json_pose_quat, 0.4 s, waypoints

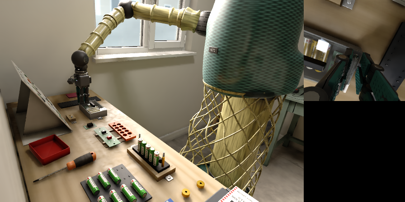R 779 -343 57, 1 0 -100, 32 -95 0, 17. Base. Camera 873 728 484, -41 -83 -38, -91 42 6
{"arm": {"position": [0.779, -0.343, 0.057], "rotation": [0.000, 0.987, 0.162, 0.004], "gripper": 0.017}, "base": [0.000, 0.000, 0.000]}

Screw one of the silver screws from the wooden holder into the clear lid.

{"arm": {"position": [0.779, -0.343, 0.056], "rotation": [0.001, 0.986, 0.166, 0.006], "gripper": 0.016}}
